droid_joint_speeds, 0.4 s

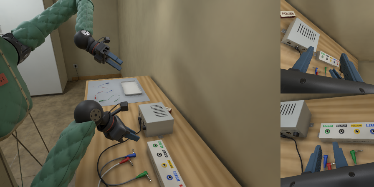R joints 20 39 -22 137 -146 86 27, 658 -199 139, 68 26 -68, 36 -93 0, 26. L joints -47 135 53 145 -144 55 149, 616 81 334, 78 -35 -52, 8 -76 64, 60. Torso joints 689. Camera 618 -721 570, 11 89 -44, 99 -12 0

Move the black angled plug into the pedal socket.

[-0.10, -0.11, -0.21, -0.07, -0.28, 0.07, 0.12, 0.77, 0.00, 0.00, 0.00, 0.00, 0.00, 0.00, 0.00, 0.45, 0.000]
